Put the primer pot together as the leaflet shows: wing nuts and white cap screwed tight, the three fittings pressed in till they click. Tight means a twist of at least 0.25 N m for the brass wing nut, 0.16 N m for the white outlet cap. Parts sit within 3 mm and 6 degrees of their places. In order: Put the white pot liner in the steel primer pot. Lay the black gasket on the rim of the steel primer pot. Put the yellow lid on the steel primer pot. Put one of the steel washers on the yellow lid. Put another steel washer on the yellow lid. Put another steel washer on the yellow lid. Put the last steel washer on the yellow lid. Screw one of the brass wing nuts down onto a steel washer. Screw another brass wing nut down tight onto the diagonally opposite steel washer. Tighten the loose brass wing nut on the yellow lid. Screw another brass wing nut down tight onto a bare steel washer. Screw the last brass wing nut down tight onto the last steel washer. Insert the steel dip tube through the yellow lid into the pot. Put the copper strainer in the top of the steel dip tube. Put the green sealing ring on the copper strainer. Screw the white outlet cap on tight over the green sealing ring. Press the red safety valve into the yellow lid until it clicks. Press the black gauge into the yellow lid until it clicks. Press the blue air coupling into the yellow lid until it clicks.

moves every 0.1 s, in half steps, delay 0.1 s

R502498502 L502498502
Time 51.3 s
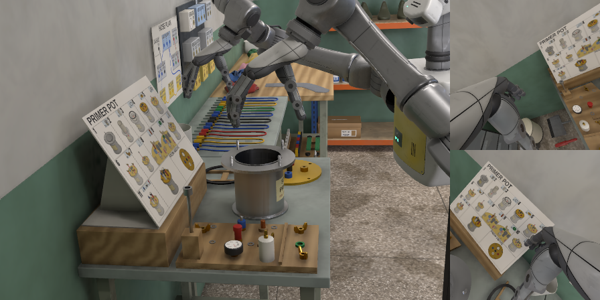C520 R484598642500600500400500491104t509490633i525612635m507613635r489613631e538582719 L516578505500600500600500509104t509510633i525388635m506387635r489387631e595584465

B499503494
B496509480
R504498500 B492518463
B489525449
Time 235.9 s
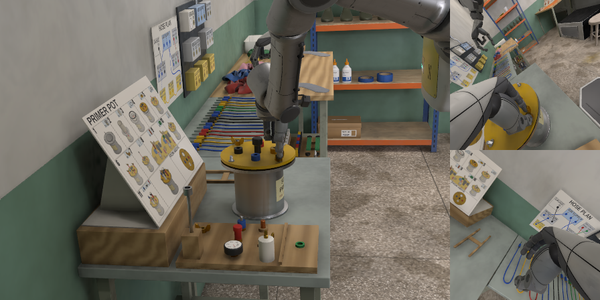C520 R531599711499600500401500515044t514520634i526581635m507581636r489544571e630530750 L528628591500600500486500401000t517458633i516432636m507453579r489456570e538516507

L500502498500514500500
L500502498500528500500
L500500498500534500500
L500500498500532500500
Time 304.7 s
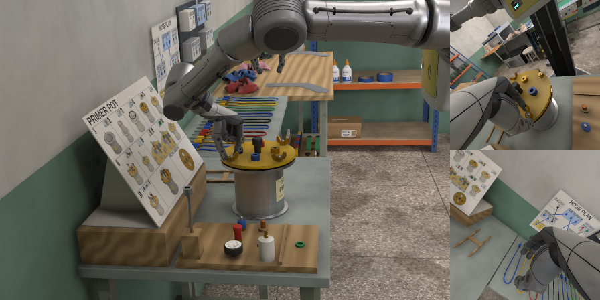C520 R531599711500600500401500515044t514520634i526581635m507581636r489544571e630530750 L496628596500600500417500444007t516465634i516430636m507453574r489456565e526538532

L502494500500444500500t500502500i501502499m500500502r500501504
L502482498500456500500t499505500i500497499m500500502r500501505
L502468496t500502500i500498500m500500502r500501505
L502462496t499504500i499495500m500500502
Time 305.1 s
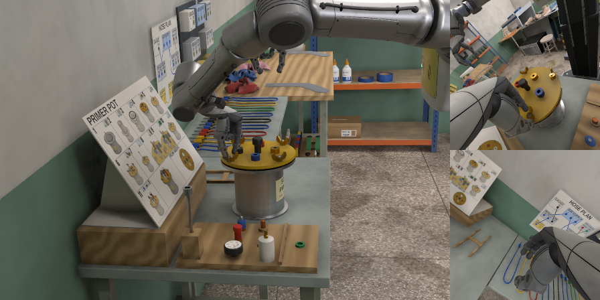C520 R531599711499600500401499515044t514520634i526581635m507581636r489544571e630530750 L496626596500600499437499422010t515468634i517431635m507453576r489457570e528534525

L500464492t499505500i499495500m499500502r500500501
L495468484m499500502
L491474475m500500502
L490478467t500501500m500500502
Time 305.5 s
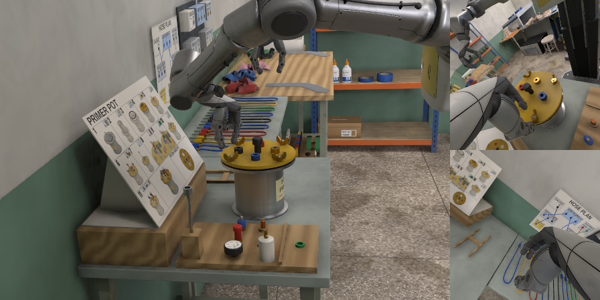C520 R531599711500600500401500515044t514520634i526581635m507581636r489544571e630530750 L495619594499600500437499423017t515473634i516426635m506453579r489457571e529530522

L486480461
L479482451
L475482441
L473484436e505514472
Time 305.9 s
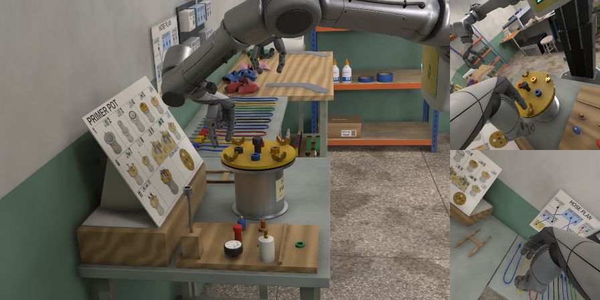C520 R531599711499600500401499515044t514520634i526581635m507581636r489544571e630530750 L491615585500600500437500423018t515473634i516426635m507453580r489457571e531528518

L473488436500502500500
L475492439500518500500
L479494447498532500500
L481498453498526500500
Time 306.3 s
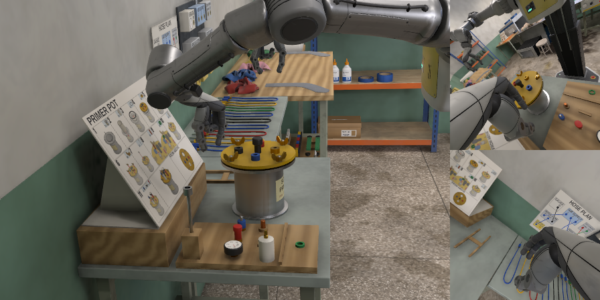C520 R531599711499600500401499515044t514520634i526581635m507581636r489544571e630530750 L485613572499600501430500428018t515473634i516426635m507453580r489457571e532530513

L481502453
L479504451
L477506447498496500500
L473510440500490500500
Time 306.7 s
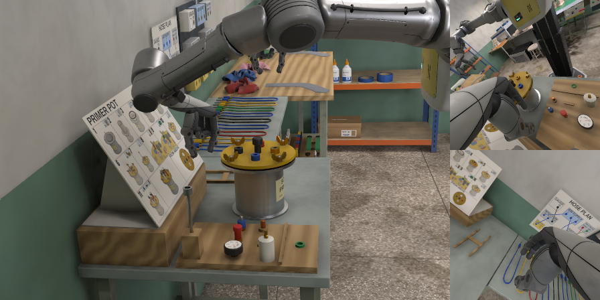C520 R531599711499600500401500515044t514520634i526581635m507581636r489544571e630530750 L480613562500600500425500434018t515473634i516426635m507453580r489457571e531534513

L469512438500486500500e499542490
L471514442498486502500e496546492
L475516451498488502500e496540500
L482518461500490500500
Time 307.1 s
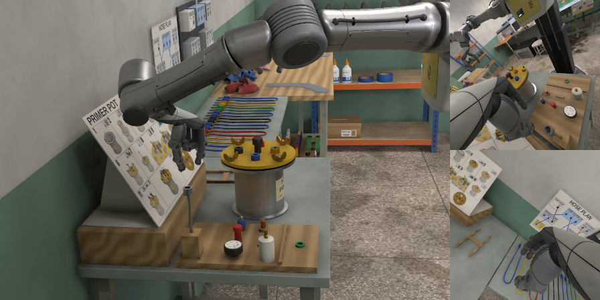C520 R531599711499600500401499515044t514520634i526581635m507581636r489544571e630531750 L473616550500600500432500427018t515473634i516426635m507453580r489457571e531541510

L488522471500492500500
L493522482
L497522490498498502500
L500512494
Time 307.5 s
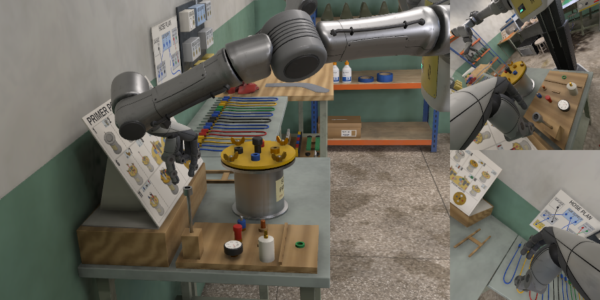C520 R531599711499600500401499515044t514520634i526581635m507581636r489544571e630530750 L470621544500600500435500424018t515473634i516426635m507453580r489457571e531547510

hold
L504498498
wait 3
L504498500
hold
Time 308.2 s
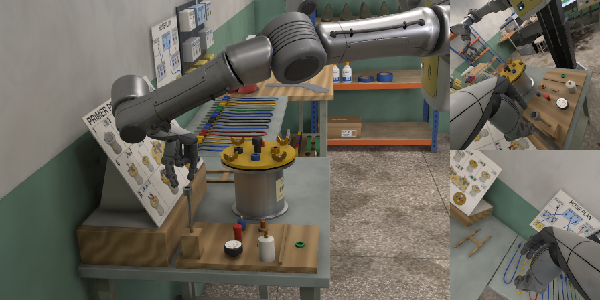C520 R531599711500600500401500515044t514520634i526581635m507581636r489544571e630530750 L470623544499600499435499424018t515473634i516426635m507453580r489457571e531548510

hold
hold
L510504495502498500500
L515512491502496500500
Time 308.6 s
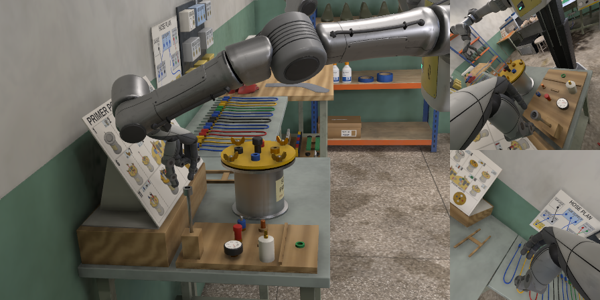C520 R531599711500600500401500515044t514520634i526581635m507581636r489544571e630530750 L470623544499600499435499424018t515473634i516426635m507453580r489457571e531548510

L513520491
L510522493500498500500
L506520496
L504514498
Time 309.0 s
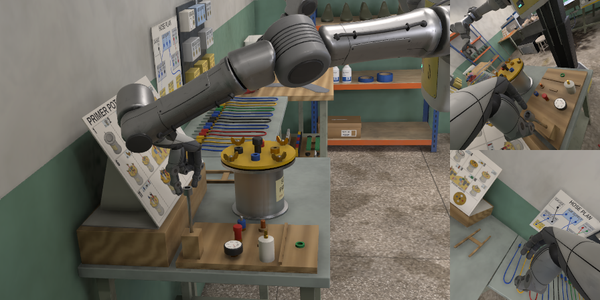C520 R531599711499600500401499515044t514520634i526581635m507581636r489544571e630530750 L472627543500600500437500422018t515473634i516426635m507453580r489457571e532549507

hold
L504500498
Lt500498500
Lt501495500i500504500
hold
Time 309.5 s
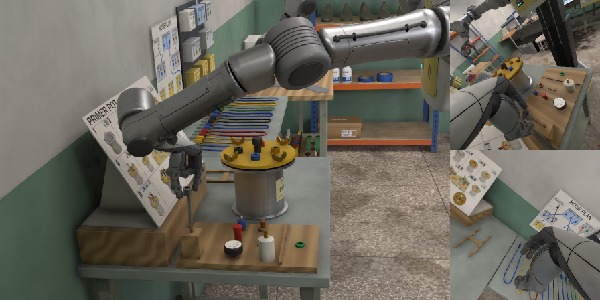C520 R531599711499600500401499515044t514520634i526581635m507581636r489544571e630530750 L472629543500600500437500422017t515473634i516426635m507453580r489457571e532550507

Lt501496500
Lt500496500i500504500
Li500504500
Lt500497500i500504500
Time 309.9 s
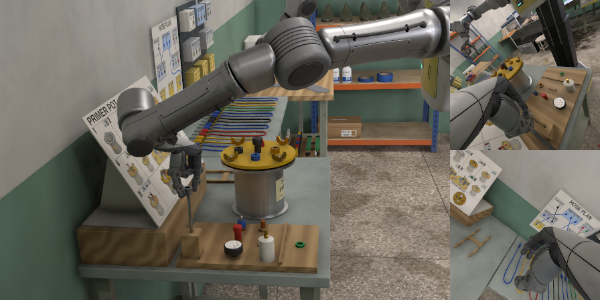C520 R531599711500600500401500515044t514520634i526581635m507581636r489544571e630530750 L472629543500600500437500422009t516467634i516430635m507453580r489457571e532550507

Lt501496500i501504500
Lt500497499i500503499
Lt501491497i502509497m500500497r500499497
Lt501485495i502515495r500500497
Lt501484495i502515495m500500496r500500497
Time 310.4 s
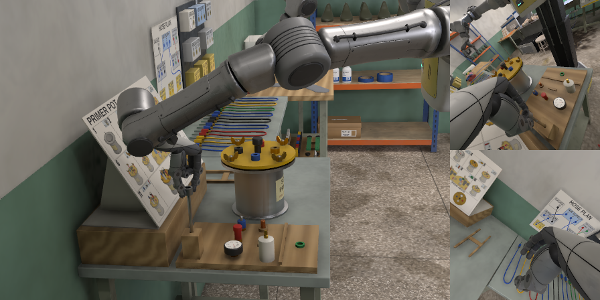C520 R531599711500600500401500515044t514520634i526581635m507581636r489544571e630530750 L472629543500600500437500422006t516465634i517433635m507453580r489456571e532550507

Lt501484495i502515495m500500497r500500497
Lt501484495m500500497r500500497
Lt501484495m500500497r500500497
Lt501484495m500500497r500499497
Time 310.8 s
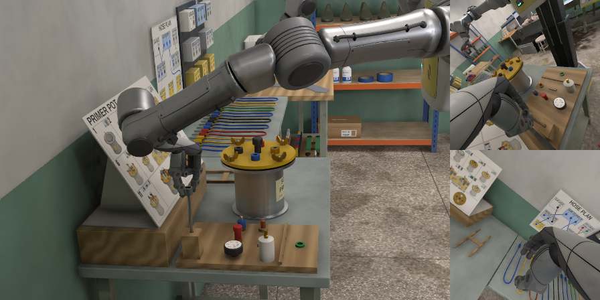C520 R531599711500600500401500515044t514520634i526581635m507581636r489544571e630530750 L472629543500600500437500422005t516465634i517434635m507453575r489456567e532550507

Lt501484495m500500497r500499497
L504496498t501484495m500500497r500499497
L504482498t501484495m500500497r500499497
L502462498t501484495m500500497
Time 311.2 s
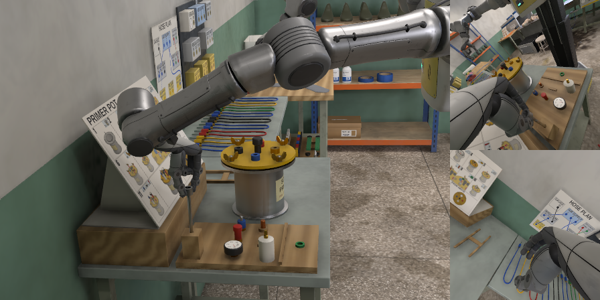C520 R531599711500600500401500515044t514520634i526581635m507581636r489544571e630530750 L472628543500600500437500422005t516464634i517434635m507453572r489455563e532550507

L504432500t501484495m500499497r500499498
L504410500t501484495r500499499
L504408498t501484495
L504422498t501484495
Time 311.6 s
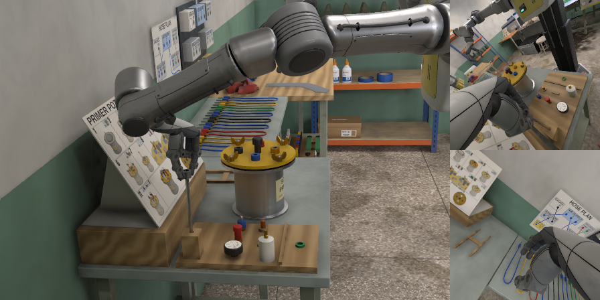C520 R531599711500600500401500515044t514520634i526581635m507581636r489544571e630530750 L472616543499600500437499422005t516464634i517434635m507452568r489454560e533542505

L508446504t501484495
L511464511502500498500t501484495e500478508
L517472517t501484495e504478504
L523470523t501484495
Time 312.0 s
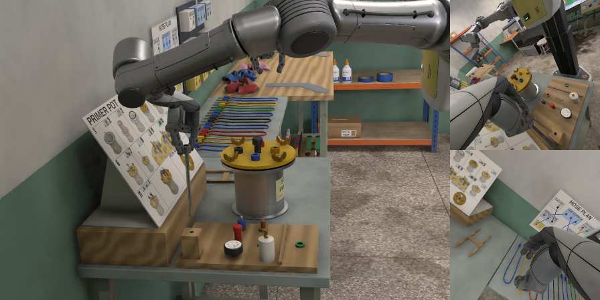C520 R531599711500600500401500515044t514520634i526581635m507581636r489544571e630530750 L473603544500600500437500422005t516464634i517434635m507452568r489454560e534534504

L534466534t501484495
L542464542t501484495
L553460555t501484495
L560458567t501484495
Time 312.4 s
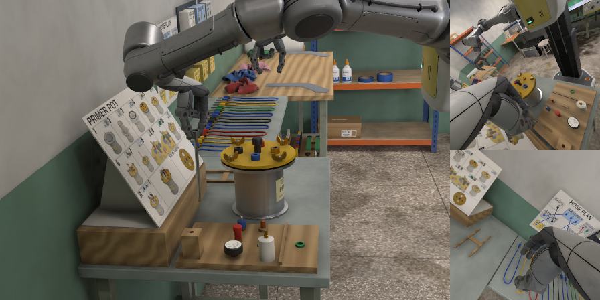C520 R531599711500600500401500515044t514520634i526581635m507581636r489544571e630530750 L479597551500600500437500422005t516464634i517434635m507452568r489454560e537527502

L566456574t501484495
L568458576t501484495
L568460576t501484495e507462512
L566462576t501484495
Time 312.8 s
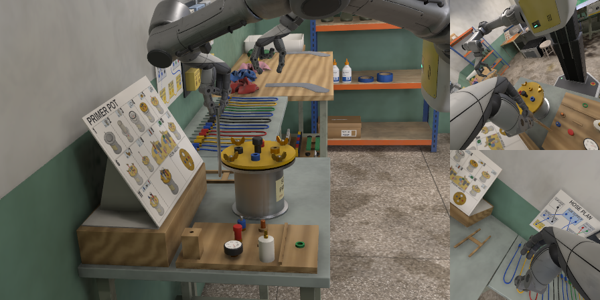C520 R531599711500600500401500515044t514520634i526581635m507581636r489544571e630531750 L493588566499600500437499422005t516464634i517434635m507452568r489454560e541518500

L562468571t501484495
L557476563t501484495
L555480561t501484495
L555486561t501484495
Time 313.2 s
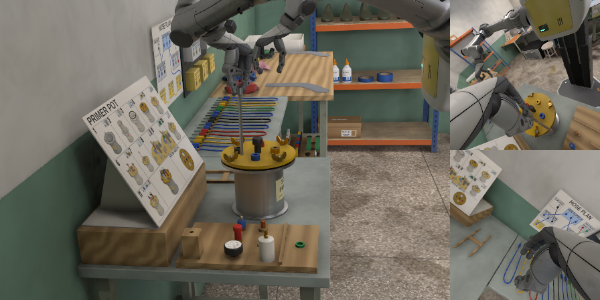C520 R531599711500600500401500515044t514520634i526581635m507581636r489544571e630530750 L505581582500600500437500422005t516464634i517434635m507452568r489454560e542510503

L557492565t501484495
L558496567t501484495
L555500559t501484495
L545504549t501484495e494490532
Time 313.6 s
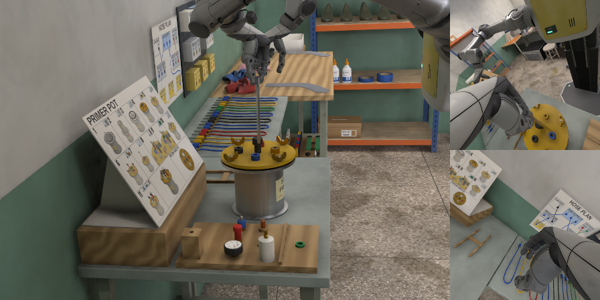C520 R531599711500600500401500515044t514520634i526581635m507581636r489544571e630530750 L517580596500600500437500422005t516464634i517434635m507452568r489454560e541507509

L534508536t501484495e495494528
L527514525t501484495e491502522
L519516517t501484495e489508515
L512518509t501484495e489512511
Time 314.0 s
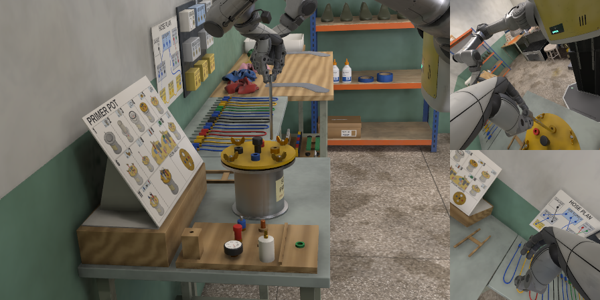C520 R531599711499600500401499515044t514520634i526581635m507581636r489544571e630531750 L525582606500600500437500422005t516464634i517434635m507452568r489454560e540505514

L508512502t501484495e494510506
Lt501484495e496506504
Lt501484495
Lt501484495
